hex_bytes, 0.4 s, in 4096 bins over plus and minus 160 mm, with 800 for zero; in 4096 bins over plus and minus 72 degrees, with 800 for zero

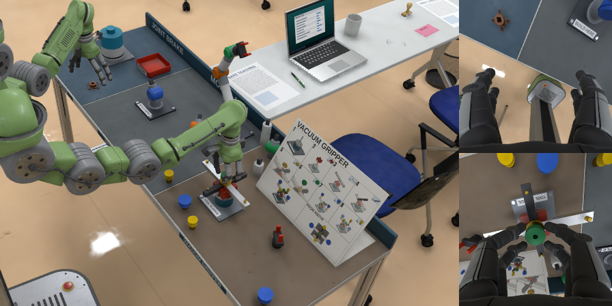R 83 1257 1200, 0 100 0, -44 0 90, 29, tips 18 -22 147, 18 22 147, -18 22 147, -18 -23 146. L -427 1215 1636, 2 100 1, 88 -1 -48, 126, tips 18 74 147, 18 -74 147, -18 -74 147, -18 74 147. Base. Camera 1400, 5 70 72, 100 -7 0

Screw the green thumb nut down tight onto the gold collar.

7F98048038008032E5C5F800800800800800800800800800800800800800800800800800800000800800800800800800800800800800800800800800800
